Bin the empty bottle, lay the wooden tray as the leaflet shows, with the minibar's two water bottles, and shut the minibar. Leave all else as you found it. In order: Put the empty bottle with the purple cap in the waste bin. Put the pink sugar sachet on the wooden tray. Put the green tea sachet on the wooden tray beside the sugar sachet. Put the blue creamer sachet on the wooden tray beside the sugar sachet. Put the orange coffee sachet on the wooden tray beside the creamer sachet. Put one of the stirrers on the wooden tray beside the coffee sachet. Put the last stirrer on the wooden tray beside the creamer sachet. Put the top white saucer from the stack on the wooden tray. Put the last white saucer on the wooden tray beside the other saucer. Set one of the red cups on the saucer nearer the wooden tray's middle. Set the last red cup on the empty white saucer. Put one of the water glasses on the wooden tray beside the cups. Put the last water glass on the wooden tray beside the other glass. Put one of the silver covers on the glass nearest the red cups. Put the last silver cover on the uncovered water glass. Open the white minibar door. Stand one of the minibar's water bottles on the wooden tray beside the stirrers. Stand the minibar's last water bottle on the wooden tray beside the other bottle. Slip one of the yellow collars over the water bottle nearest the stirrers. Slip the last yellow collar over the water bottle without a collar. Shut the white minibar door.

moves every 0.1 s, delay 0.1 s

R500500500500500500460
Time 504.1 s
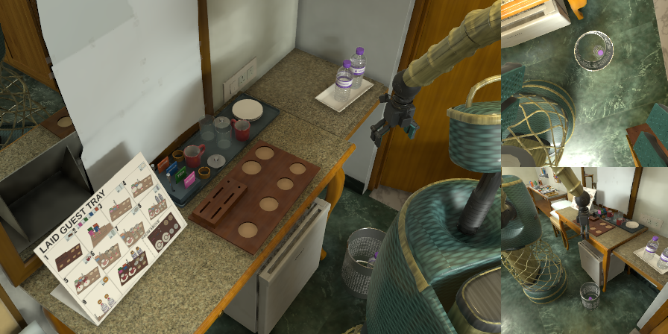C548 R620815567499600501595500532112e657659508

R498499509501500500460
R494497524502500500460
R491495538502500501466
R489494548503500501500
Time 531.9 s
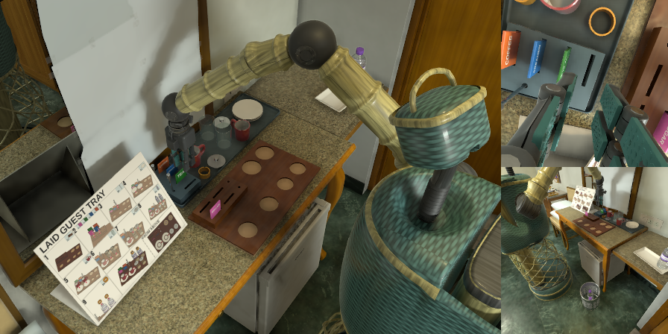C548 R447821547500600500583499443028e539692519

R493509508
R498502502
hold
hold
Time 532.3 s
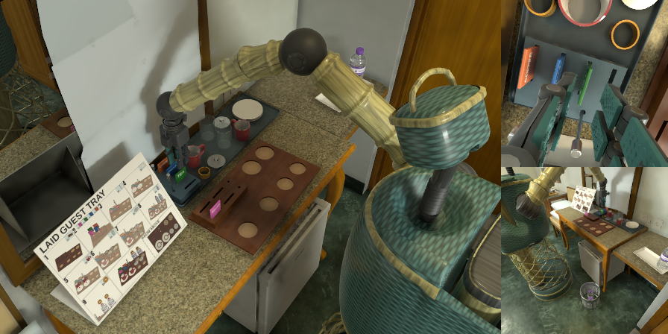C548 R442825552500600500582500443028e535698522

R500514499
R500526499
R500528500
R500522500
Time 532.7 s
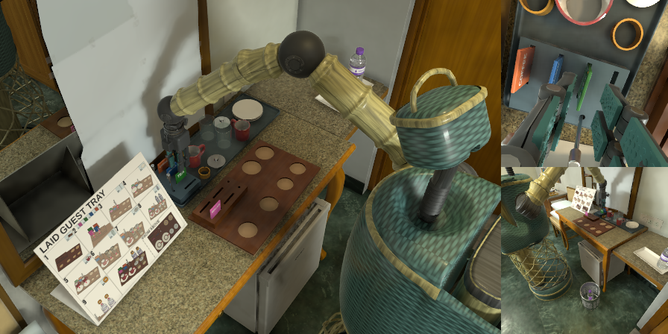C548 R442831552500600500582500443028e534701522

R501519499
R500516499e495510504
R500510500e498506504
Re500502502
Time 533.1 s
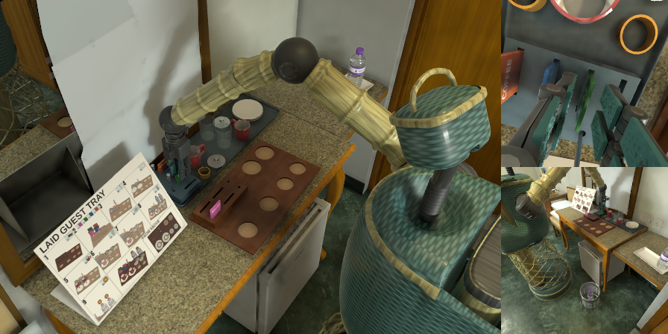C548 R442840552500600500582500443028e531706524

R500499499
R500499499500500500472
hold
R500500500
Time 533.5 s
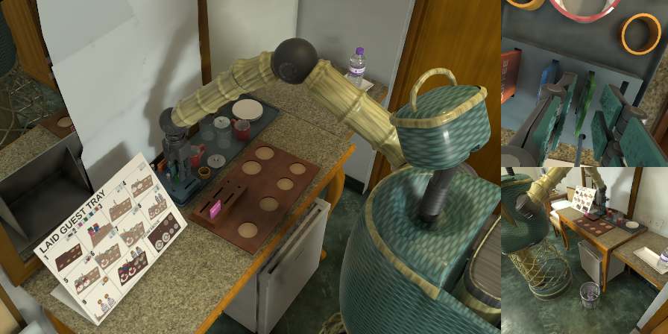C548 R442841552500600500582500443022e531707524

hold
hold
hold
R500487500
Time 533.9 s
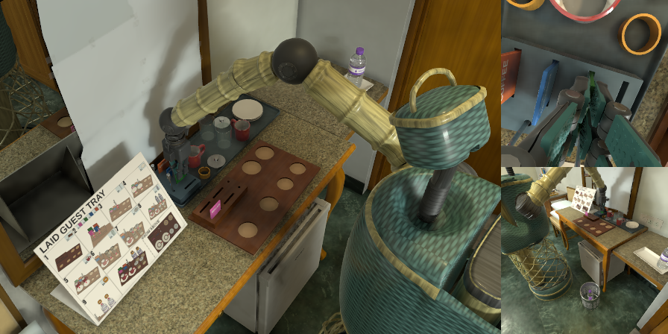C548 R442841552500600500582500443004e531707524

R500474500
R500462499
R500457499
R500452500e516476496
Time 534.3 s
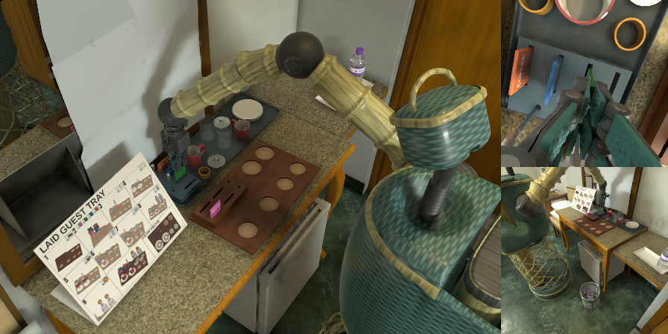C548 R442828552499600500582500443004e534701522

R501451498e517475496
R509459487
R518473473500499500500
R524493464
